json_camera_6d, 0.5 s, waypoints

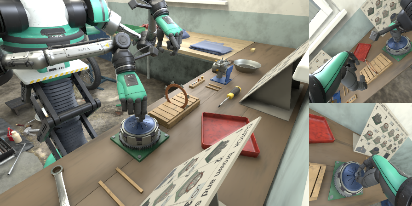R -49 40 563, 0 84 54, 38 50 -78, 4, tips 15 33 124, 18 60 126, 7 44 67, -10 40 59, -21 40 53. L 47 -182 679, 0 85 53, -62 -42 66, 22, tips 17 -21 106, 17 -73 107, 6 -43 74, -10 -40 66, -22 -39 60. Base. Camera 436, 0 -84 -54
{"right": {"position": [-0.049, 0.040, 0.563], "rotation": [0.923, -0.204, 0.326, 0.385, 0.496, -0.778], "gripper": 0.004, "thumb": [0.015, 0.033, 0.124], "index": [0.018, 0.060, 0.126], "middle": [0.007, 0.044, 0.067], "ring": [-0.010, 0.040, 0.059], "little": [-0.021, 0.040, 0.053]}, "left": {"position": [0.047, -0.182, 0.679], "rotation": [-0.784, 0.330, -0.526, -0.621, -0.419, 0.663], "gripper": 0.022, "thumb": [0.017, -0.021, 0.106], "index": [0.017, -0.073, 0.107], "middle": [0.006, -0.043, 0.074], "ring": [-0.010, -0.040, 0.066], "little": [-0.022, -0.039, 0.060]}, "base": [0.000, 0.000, 0.000]}

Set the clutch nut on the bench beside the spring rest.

{"right": {"position": [-0.049, 0.032, 0.557], "rotation": [0.936, -0.188, 0.298, 0.352, 0.504, -0.789], "gripper": 0.000, "thumb": [0.020, 0.056, 0.116], "index": [0.019, 0.038, 0.116], "middle": [0.007, 0.045, 0.063], "ring": [-0.010, 0.041, 0.057], "little": [-0.021, 0.041, 0.051]}, "left": {"position": [0.046, -0.182, 0.680], "rotation": [-0.783, 0.331, -0.526, -0.622, -0.422, 0.660], "gripper": 0.022, "thumb": [0.017, -0.021, 0.106], "index": [0.017, -0.073, 0.107], "middle": [0.006, -0.044, 0.075], "ring": [-0.010, -0.040, 0.066], "little": [-0.021, -0.039, 0.060]}, "base": [0.000, 0.000, 0.000]}
